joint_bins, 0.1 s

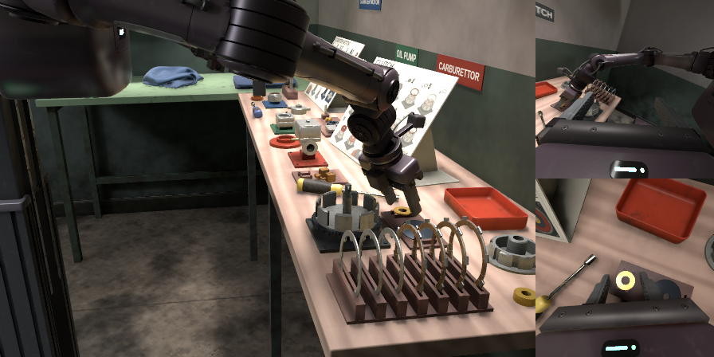R joints 76 27 -99 72 -43 -16 -76, 657 -82 1, 44 21 -88, 42 -91 0, 53. L joints 28 100 -64 144 12 30 -104, 344 86 271, 27 -96 -7, -93 -28 25, 110. Torso joints 785. Base. Camera 284 -906 388, 12 93 -36, 99 -13 -1

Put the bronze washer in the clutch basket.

127 127 128 125 129 129 127 31 128 128 128 128 128 128 128 255 128 128 128 128
